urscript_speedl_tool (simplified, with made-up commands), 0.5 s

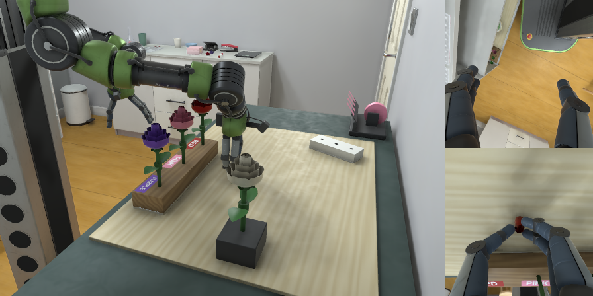R 31 415 801, 0 100 0, -28 0 -96, 11, tips 0 -15 146, 12 12 146, -12 12 147. L -325 439 1172, 15 99 0, -99 15 1, 126, tips 0 75 145, 12 -74 147, -12 -74 147. Base. Camera 1308, 0 42 91, 100 0 0

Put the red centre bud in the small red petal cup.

right: speedl(in_tool([-0.031, -0.023, -0.171, 0.00, 0.00, -0.01]), a=5)
right: rq_move(255)
right: set_thumb([0.000, 0.000, 0.000])
right: set_index([0.000, 0.000, 0.000])
right: set_middle([0.000, 0.000, 0.000])
left: speedl(in_tool([0.000, 0.000, 0.000, 0.00, 0.00, 0.00]), a=5)
left: rq_move(0)
left: set_thumb([0.000, 0.000, 0.000])
left: set_index([0.000, 0.000, 0.000])
left: set_middle([0.000, 0.000, 0.000])
set_base([0.000, 0.000, 0.000])
